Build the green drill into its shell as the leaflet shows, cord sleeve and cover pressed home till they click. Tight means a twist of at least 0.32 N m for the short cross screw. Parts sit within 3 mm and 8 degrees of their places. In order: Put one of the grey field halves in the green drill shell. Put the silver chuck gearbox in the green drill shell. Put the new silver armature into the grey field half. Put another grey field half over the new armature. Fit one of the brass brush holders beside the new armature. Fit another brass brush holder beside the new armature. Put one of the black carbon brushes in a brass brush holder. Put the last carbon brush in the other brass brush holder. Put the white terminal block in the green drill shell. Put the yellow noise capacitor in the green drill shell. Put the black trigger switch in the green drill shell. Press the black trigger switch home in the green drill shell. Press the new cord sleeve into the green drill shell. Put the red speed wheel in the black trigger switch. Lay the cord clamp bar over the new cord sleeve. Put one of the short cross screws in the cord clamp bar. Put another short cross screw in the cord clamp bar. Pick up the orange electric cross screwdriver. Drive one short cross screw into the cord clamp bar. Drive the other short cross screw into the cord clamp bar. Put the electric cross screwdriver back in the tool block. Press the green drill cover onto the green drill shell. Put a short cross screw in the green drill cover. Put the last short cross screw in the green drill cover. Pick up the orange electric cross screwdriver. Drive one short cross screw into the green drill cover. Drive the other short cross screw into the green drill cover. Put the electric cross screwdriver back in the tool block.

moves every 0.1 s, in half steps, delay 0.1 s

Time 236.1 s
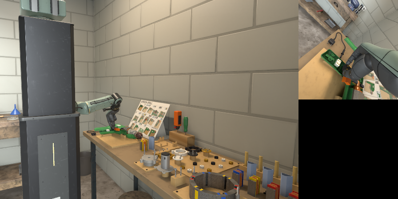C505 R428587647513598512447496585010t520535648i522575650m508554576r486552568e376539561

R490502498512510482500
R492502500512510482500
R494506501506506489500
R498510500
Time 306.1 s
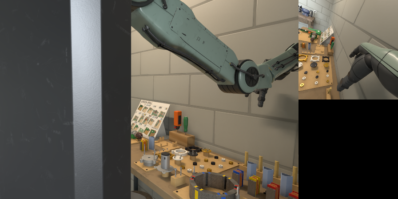C505 R622519492479595525499475597077t519491649i520622649m508553590r487549580e567496409

R498550500e498546500
R498542500e498544500
R500540500e500540500
R500538500e500540500
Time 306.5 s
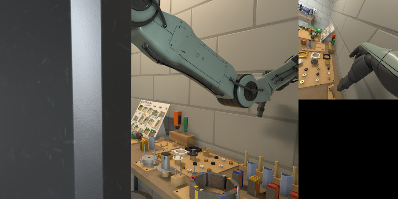C505 R622530492479595525499475597077t519491649i520622649m508553590r487549580e567506409

R500538500e500540500
R500540500e500540500
R500540500e500540500
R500540500e500540500
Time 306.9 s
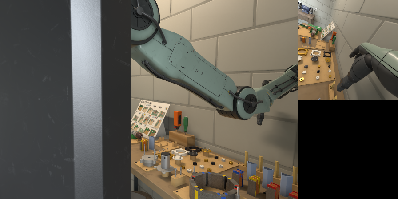C505 R622539492479595525499475597077t519491649i520622649m508553590r487549580e567515409

R500540500e500540500
R500540500e500542500
R500540500e500544500
R498542500e500544500
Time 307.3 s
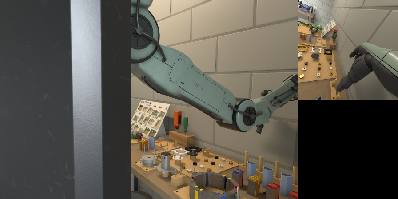C505 R622548492479595525499475597077t519491649i520622649m508553590r487549580e567524409

R498542500e500542500
R500540500e500540500
R500540500e500540500
R500538500e500540500
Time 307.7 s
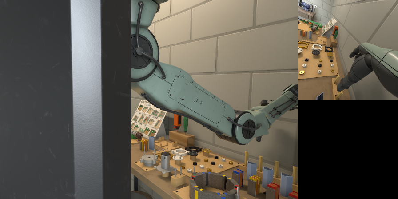C505 R622557492479595525499475597077t519491649i520622649m508553590r487549580e567534409

R500536500e500540500
R500530500e502538500
R500520500e502528500
R500510500
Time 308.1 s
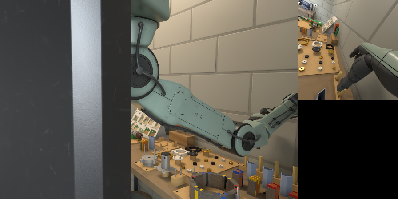C505 R622565492479595525499475597077t519491649i520622649m508553590r487549580e567543409

hold
hold
hold
hold
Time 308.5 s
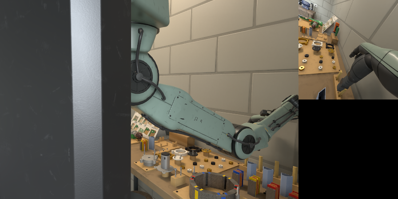C505 R622566492479595525499475597077t519491649i520622649m508553590r487549580e567544409

hold
R498506500
R498512500
R498514502
R500512502500502502500
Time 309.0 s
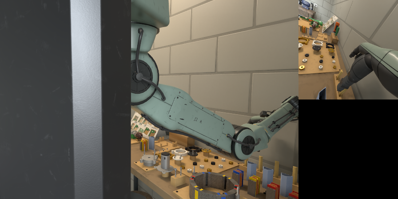C505 R622568492479595525499475597077t519491649i520622649m508553590r487549580e567545409

hold
R500502498500500500500
hold
R498500500
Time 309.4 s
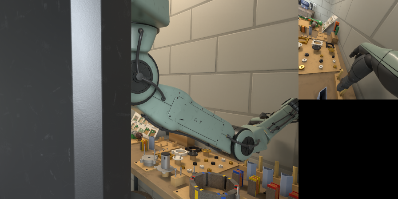C505 R622569492478594525500475597077t519491649i520622649m508553590r487549580e566545409

hold
hold
R500500500
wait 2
R500496500
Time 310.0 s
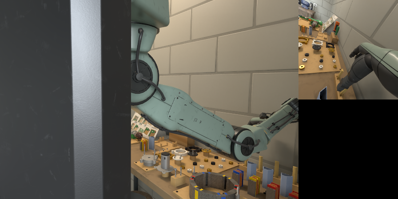C505 R622569492478594525500475597077t519491649i520622649m508553590r487549580e566545409

R500482500e500482500
R500464500e500464500
R500452500e500456500
R498452500e500458500
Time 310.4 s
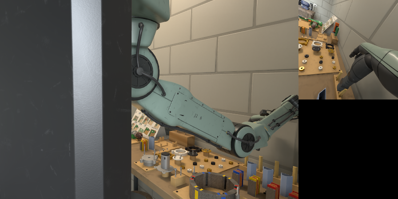C505 R622565492478594525500475597077t519491649i520622649m508553590r487549580e567541409

R500458500e500460500
R500472500e498464500
R500488500e498480500
hold
